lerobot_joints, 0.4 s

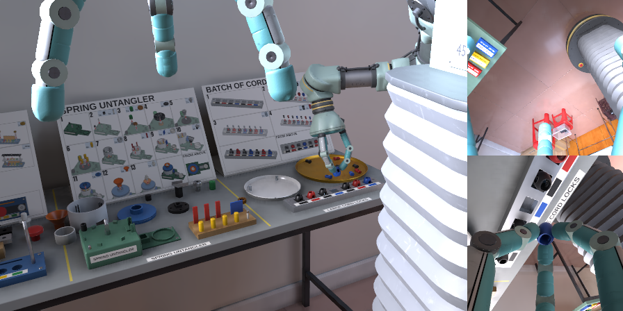R joints -43 44 42 102 118 -123 -81, 119 -512 89, -11 36 -93, -26 89 38, 16, tips 0 -15 147, 14 8 146, -13 8 147. L joints 122 37 -109 80 -105 118 -90, 538 260 497, 0 0 -100, 0 -100 0, 142, tips 0 82 147, 71 -41 147, -71 -41 147. Torso joints 472. Base. Camera 536 581 553, -12 -93 -34, -99 15 -5
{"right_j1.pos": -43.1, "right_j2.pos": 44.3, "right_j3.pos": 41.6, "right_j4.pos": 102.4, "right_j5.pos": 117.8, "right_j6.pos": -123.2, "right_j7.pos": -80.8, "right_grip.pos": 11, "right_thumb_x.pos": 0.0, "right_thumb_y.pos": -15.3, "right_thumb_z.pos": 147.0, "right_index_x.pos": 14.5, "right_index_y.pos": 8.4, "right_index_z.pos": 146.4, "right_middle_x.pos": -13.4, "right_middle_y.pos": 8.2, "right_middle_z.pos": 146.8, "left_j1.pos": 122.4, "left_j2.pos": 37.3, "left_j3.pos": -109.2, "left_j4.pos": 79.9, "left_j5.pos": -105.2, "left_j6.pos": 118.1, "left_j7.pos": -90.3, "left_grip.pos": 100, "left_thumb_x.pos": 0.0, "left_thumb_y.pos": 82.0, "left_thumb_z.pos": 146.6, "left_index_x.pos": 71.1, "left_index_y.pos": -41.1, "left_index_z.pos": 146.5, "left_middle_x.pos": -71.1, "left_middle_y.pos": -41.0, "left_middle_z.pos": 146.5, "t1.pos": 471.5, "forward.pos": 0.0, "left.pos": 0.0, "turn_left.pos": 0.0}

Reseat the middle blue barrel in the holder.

{"right_j1.pos": -41.5, "right_j2.pos": 31.8, "right_j3.pos": 44.3, "right_j4.pos": 118.8, "right_j5.pos": 93.7, "right_j6.pos": -122.4, "right_j7.pos": -79.1, "right_grip.pos": 1, "right_thumb_x.pos": 0.0, "right_thumb_y.pos": -11.6, "right_thumb_z.pos": 145.5, "right_index_x.pos": 10.6, "right_index_y.pos": 6.5, "right_index_z.pos": 145.1, "right_middle_x.pos": -8.7, "right_middle_y.pos": 5.2, "right_middle_z.pos": 144.7, "left_j1.pos": 122.5, "left_j2.pos": 37.2, "left_j3.pos": -109.2, "left_j4.pos": 79.7, "left_j5.pos": -105.2, "left_j6.pos": 118.2, "left_j7.pos": -90.4, "left_grip.pos": 100, "left_thumb_x.pos": 0.0, "left_thumb_y.pos": 82.0, "left_thumb_z.pos": 146.6, "left_index_x.pos": 71.1, "left_index_y.pos": -41.1, "left_index_z.pos": 146.5, "left_middle_x.pos": -71.1, "left_middle_y.pos": -41.0, "left_middle_z.pos": 146.5, "t1.pos": 470.4, "forward.pos": 0.0, "left.pos": 0.0, "turn_left.pos": 0.0}
